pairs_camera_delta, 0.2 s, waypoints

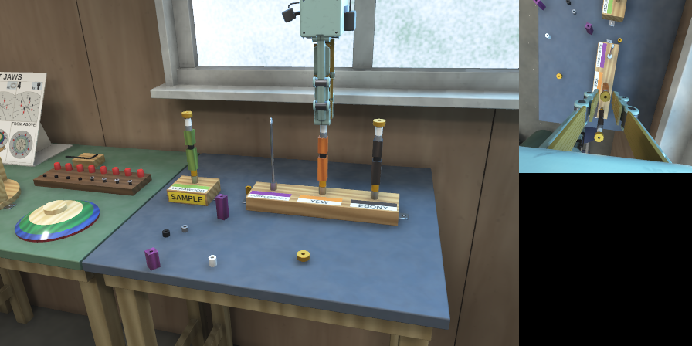R 141 -136 970, 5 91 41, 28 -40 87, 34. Base. Camera 515, -5 -91 -41

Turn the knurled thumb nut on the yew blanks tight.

position x=+0 y=+0 z=+0 rotation rx=-0.9 ry=-17.9 rz=-8.0 | base forward=+0 left=+0 turn_left=+0.0
